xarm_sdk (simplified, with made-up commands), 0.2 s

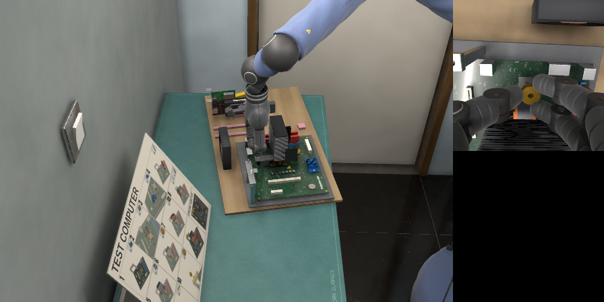R 874 31 894, -2 -4 -100, 20 -98 3, 8, tips 0 -17 176, 15 14 178, -15 13 178. Base. Camera 830 1218 1939, 8 -74 -67, -100 -9 -3
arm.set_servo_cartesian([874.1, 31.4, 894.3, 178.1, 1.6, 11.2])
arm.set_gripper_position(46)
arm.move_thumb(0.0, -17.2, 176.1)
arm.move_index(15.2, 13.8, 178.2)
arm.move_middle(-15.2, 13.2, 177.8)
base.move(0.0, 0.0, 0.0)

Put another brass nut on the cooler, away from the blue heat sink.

arm.set_servo_cartesian([871.4, 34.9, 883.8, 178.2, 1.7, 15.7])
arm.set_gripper_position(0)
arm.move_thumb(0.0, -8.2, 172.8)
arm.move_index(15.2, 6.1, 175.6)
arm.move_middle(-15.2, 7.3, 176.0)
base.move(0.0, 0.1, 0.0)
